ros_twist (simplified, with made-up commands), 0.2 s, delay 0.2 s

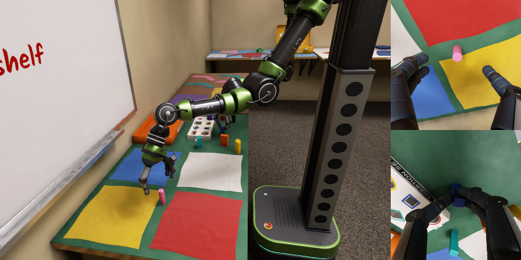R 426 56 55, 0 0 -100, -85 52 0, 8, tips 0 -12 144, 12 12 145, -12 16 147. L 593 565 94, 0 0 -100, 43 90 0, 90, tips 0 55 145, 12 -53 147, -12 -53 147. Base. Camera 314 1162 614, 20 -87 -46, -98 -20 -6

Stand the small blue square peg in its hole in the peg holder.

right_twist: {linear: {x: 0.000, y: -0.001, z: 0.026}, angular: {x: 0.00, y: 0.00, z: 0.00}}
right_gripper: {position: 0.000}
right_thumb: {thumb_x: 0.000, thumb_y: 0.000, thumb_z: 0.000}
right_index: {index_x: 0.000, index_y: 0.000, index_z: 0.000}
right_middle: {middle_x: 0.000, middle_y: 0.000, middle_z: 0.000}
left_twist: {linear: {x: 0.000, y: 0.000, z: 0.000}, angular: {x: 0.00, y: 0.00, z: 0.00}}
left_gripper: {position: 0.091}
left_thumb: {thumb_x: 0.000, thumb_y: 0.000, thumb_z: 0.000}
left_index: {index_x: 0.000, index_y: 0.000, index_z: 0.000}
left_middle: {middle_x: 0.000, middle_y: 0.000, middle_z: 0.000}
cmd_vel: {linear: {x: 0.000, y: 0.000}, angular: {z: 0.00}}
